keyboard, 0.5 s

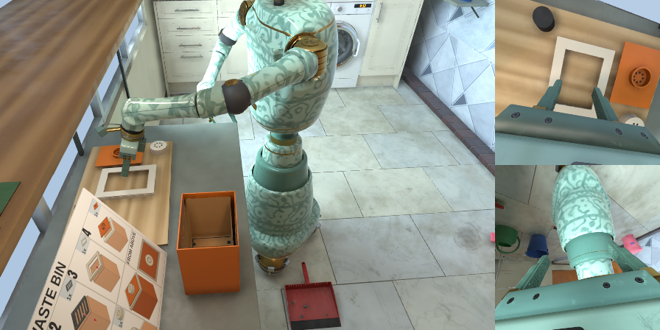R -97 983 1494, 50 77 -40, 63 -1 78, 110. L -383 722 867, -32 95 -4, -13 -1 99, 58. Base. Camera 1672, 0 64 77, 100 -1 0

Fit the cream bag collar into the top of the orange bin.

L> a9 f14 w6 j1
